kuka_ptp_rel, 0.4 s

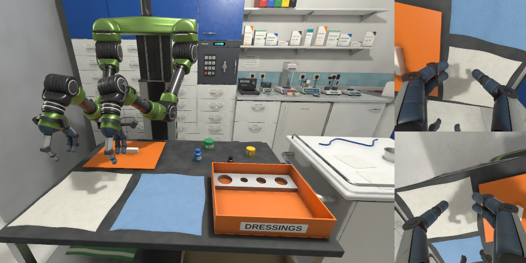R joints -7 31 99 -10 -92 -168, 658 -169 994, -2 0 -100, -99 15 2, 44, tips 0 -31 146, 12 30 147, -12 30 147. L joints -21 35 90 -16 -89 -159, 663 27 993, -1 0 -100, 100 8 -1, 44, tips 0 31 145, 12 -30 147, -12 -30 147. Torso joints 592. Base. Camera 1199 323 1318, -92 -2 -39, -3 100 1

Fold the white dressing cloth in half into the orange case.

R: PTP_REL {A1 0.04, A2 -2.31, A3 -1.08, A4 0.02, A5 3.34, A6 0.55}
R: GRIP(32.7)
R: SET_thumb({thumb_x 0.0, thumb_y 6.2, thumb_z -0.4})
R: SET_index({index_x 0.0, index_y -5.3, index_z -0.1})
R: SET_middle({middle_x 0.0, middle_y -5.3, middle_z -0.1})
L: PTP_REL {A1 -0.07, A2 -2.07, A3 -1.16, A4 0.21, A5 3.14, A6 0.53}
L: GRIP(31.6)
L: SET_thumb({thumb_x 0.0, thumb_y -5.4, thumb_z 0.0})
L: SET_index({index_x 0.0, index_y 5.4, index_z -0.1})
L: SET_middle({middle_x 0.0, middle_y 5.4, middle_z -0.1})
